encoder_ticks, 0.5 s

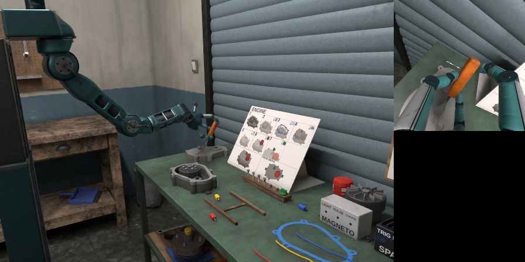R joints -11 36 64 47 -51 60, 755 175 144, 85 6 -53, 8 -100 1, 51, tips 0 -10 154, 40 23 153, -39 23 153. Torso joints 721. Base. Camera 40 -1237 520, 40 89 -24, 91 -42 -5
1928,2461,2781,2578,1465,2731,51,0,-10,154,40,23,153,-39,23,153,721,0,0,2048

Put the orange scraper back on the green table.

1931,2431,2855,2557,1432,2769,36,0,7,145,35,20,152,-35,20,152,721,0,0,2048
